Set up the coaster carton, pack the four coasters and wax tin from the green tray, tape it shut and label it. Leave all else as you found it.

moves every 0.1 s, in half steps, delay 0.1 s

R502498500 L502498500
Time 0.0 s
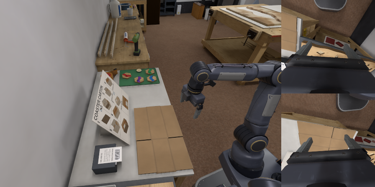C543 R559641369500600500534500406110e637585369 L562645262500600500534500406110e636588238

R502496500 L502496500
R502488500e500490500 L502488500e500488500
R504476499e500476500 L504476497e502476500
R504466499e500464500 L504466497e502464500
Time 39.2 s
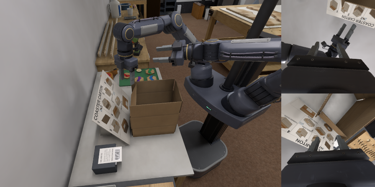C543 R481608388497599490576495435060e540556447 L517577402411523540468531410060e629542333

L572544580499538474500e511484526
L574558559492532469500e511486524
L576568538485524464500e513488524
L572574517478514461500e514488522
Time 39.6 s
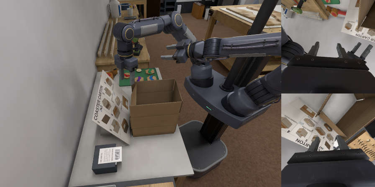C543 R481608388497599490576495435060e540556447 L531586419431538561451538422060e632538339

L568576495474506460500e514490522
L560570474473498462500e514490520
L553564457469490465500e516492517
L545556447466484470500e513494516
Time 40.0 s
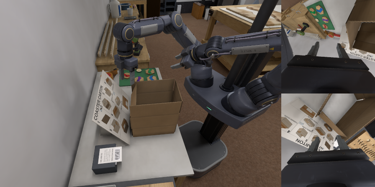C543 R481608388497599490576495435060e540556447 L546602419449566556457537417060e635536344

L535546438467480476500e513494514
L529534436468476482500e512494512
L523524437471476487500
L517514440474476493500
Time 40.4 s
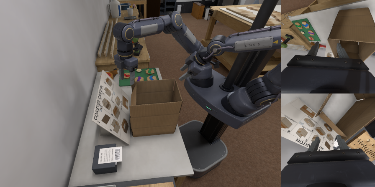C543 R481608388497599490576495435060e540557447 L554613405457585530476521405060e639534347

L512508447478478494500
L510504455483482497500
L507500462486484499500
L505498473488488500500
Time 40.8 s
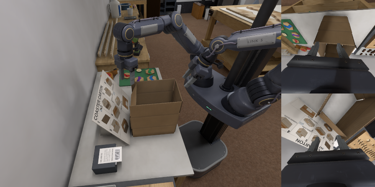C543 R481608388497599490576495435060e540557447 L556615393458590508493506400060e642534348

L503498485
L503498495498498500500
hold
hold
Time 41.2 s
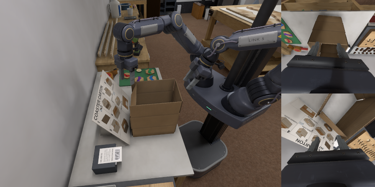C543 R481608388497599490576495435060e540557447 L557615389458591501499500400060e642534348

R500500498500512500500 L502500502
R497504494502524498500
R494510491504544497500 L504500501
R494514491505562495500 L504500501500498500500
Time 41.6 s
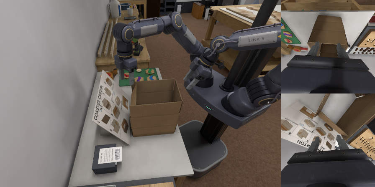C543 R480608388497600491569495428060e540557445 L557615389458591501499500400060e642534348

R494516491507572495500
R496520491507572495500 L502502500498498498500
R500540492506564497500 L500516500
R505562495506552497500 L494530501
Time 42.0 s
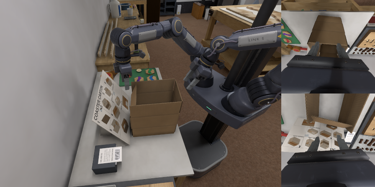C543 R478612385498600497525497403060e539561438 L557615389458591500500500400060e642534348

R512576498504530497500 L490542502
R518576499500510500500 L486546501
R527560503 L482534499
R533540504 L478518500
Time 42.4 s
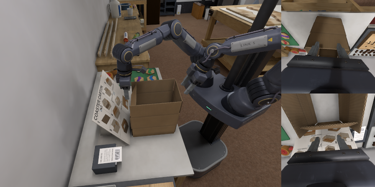C543 R480628384499600500500500400060e539562437 L554624389458591499501499400060e635534349

R537528501500498502500 L472508501500498500500
R535520500 L467502500500496500500
R529516503500496502500 L463506499500496498500
R523514502498494502500 L461512499502494498500
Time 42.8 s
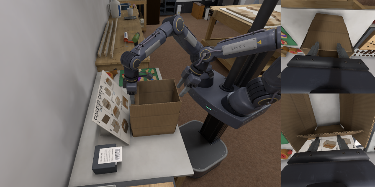C543 R487635384498600500501500400060e541558440 L548627389459591499502499400060e628535350

R517512503500492500500 L463522497502492498500
R515510503500492500500e495502507 L467528496500492498500
R515512503 L475534497499496496500
R517516503 L481540497499498496500
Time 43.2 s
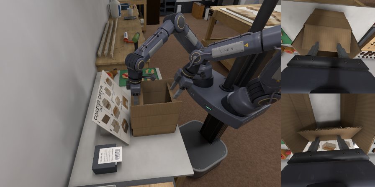C543 R490637385496600499506499400060e542556442 L540631389461592498506500400060e618537352

R518522501502498500500 L485544497499498496500
R519530503502498502500 L491550498499498494500
R516538501501500504500 L498554498500500488500
R511546502501500504500 L504556499501502484500
